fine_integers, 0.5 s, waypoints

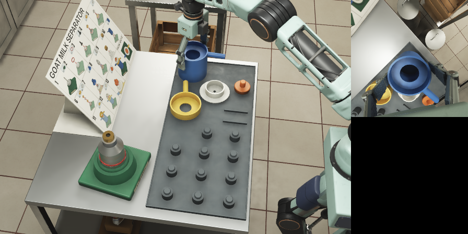R 527 -432 945, -1 1 -100, -48 -88 0, 117. Base. Camera 391 712 2028, 11 -62 -78, -99 -16 -2
52732,-43202,94529,-30380,7814,117,11656,0,0,0

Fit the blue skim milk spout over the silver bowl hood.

52767,-43184,94399,-30392,7814,79,9852,-20,-13,-1
